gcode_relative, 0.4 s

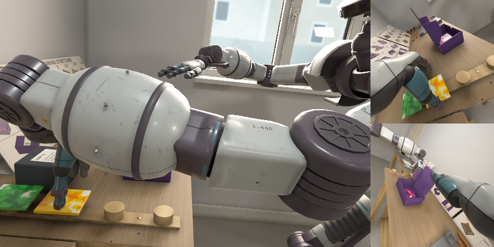R 671 -253 1036, 27 31 -91, 59 70 41, 35, tips 73 128 92, 38 178 119, 6 190 125. L 888 296 915, -1 -1 -100, -5 100 -1, 101, tips 21 3 154, 30 -119 155, 6 -119 155. Base. Camera 670 817 1227, -2 -96 -28, -99 0 10

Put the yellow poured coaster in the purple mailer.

T2 G91 G1 X1.4 Y-0.2 Z-0.6 A-0.2 B0.0 C-0.2 S101.4
